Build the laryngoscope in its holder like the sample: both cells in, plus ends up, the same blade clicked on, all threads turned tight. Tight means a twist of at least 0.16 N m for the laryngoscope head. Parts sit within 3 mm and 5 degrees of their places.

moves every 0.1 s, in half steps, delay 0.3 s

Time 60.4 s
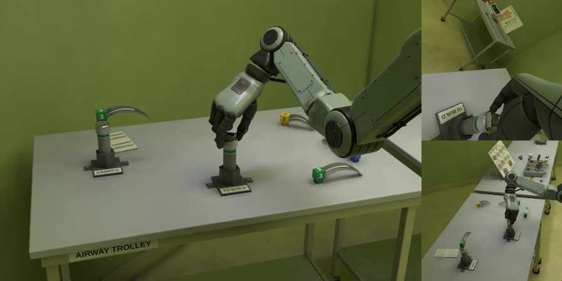C524 R512641567481596519429500430025t519525648i520587650m508552589r486548579e572609505

Rt501500500i500498500
Rt501508499i501493499m500500498r500501499
R500500500500520500500t501516497i502487497m500500496r500500496
R499500499499546499500t502520496i503482495
R499500499499566499500m500500496r500500496
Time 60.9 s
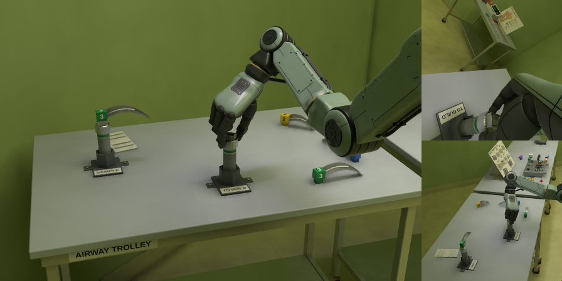C524 R511641567481596519429500430022t519526649i520583650m508553589r486548579e572609505

R496500498499576499500t502520495i502480494m500500496r500500497
R497500500496580498500i502481495m500500496r500501497
R496500501492580500500m500500496r500501497
R497500503489580500500
R498500504489578502500m500500497r500501497
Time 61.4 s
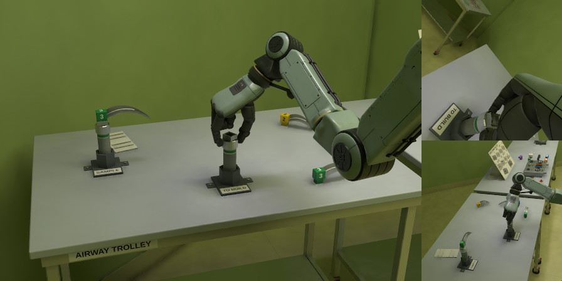C524 R511642567495597523403500476019t519529649i520581650m508553583r486548574e575617495

R498500504486576505500m500500497r500501497
R500500503486574508500
R503500503487574509500t503519495m500501498r500501498
R503500503488572511500
R503500503488572514500
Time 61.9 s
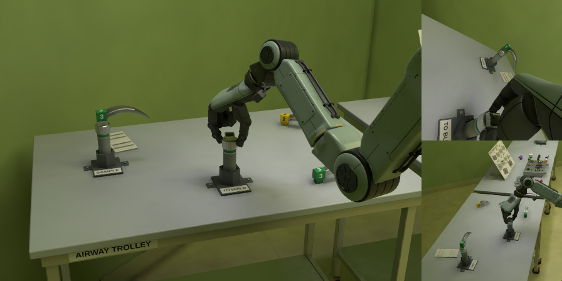C524 R511642567505599509413500549019t519529648i520582650m508553577r486550569e575623485

R503500500490572515500
R504502499492572515500
R504502499495572515500
R503502497498572515500
R503502497499572514500
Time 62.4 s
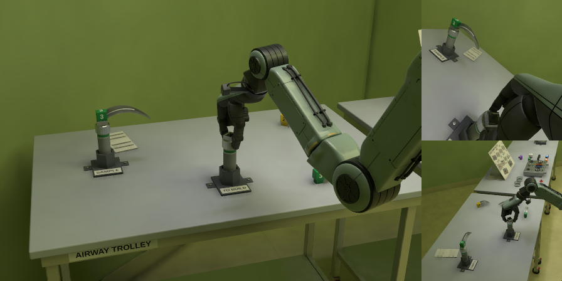C524 R512642567494600498464500593019t519529648i520582650m508554576r486551567e573625480

R502502496501572513500
R502502496502572511500
R500502494502570509500t508520496r500501500
R496502496503564506500
R497502497503542503500
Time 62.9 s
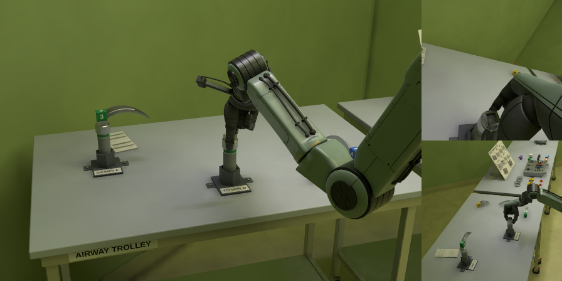C524 R512642567480598507532500595019t515530648i520581650m508554576r486551567e570625475

R497500500500516500500t511519496
hold
hold
hold
hold
